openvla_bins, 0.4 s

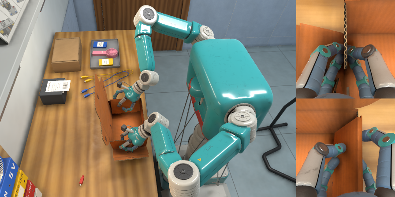R -138 31 1172, -67 58 46, 40 -24 89, 31, tips 0 -8 122, 36 0 122, 0 36 122, -24 0 117. L -113 209 1053, -71 53 46, -58 -82 3, 1, tips 0 6 121, 8 0 122, 0 -8 122, -7 0 122. Base. Camera 958, 3 -66 -75

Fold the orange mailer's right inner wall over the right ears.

128 129 127 107 118 111 31 128 128 128 128 128 128 128 128 128 128 128 128 128 128 128 128 128 128 0 128 128 128 128 128 128 128 128 128 128 128 128 128 128 128
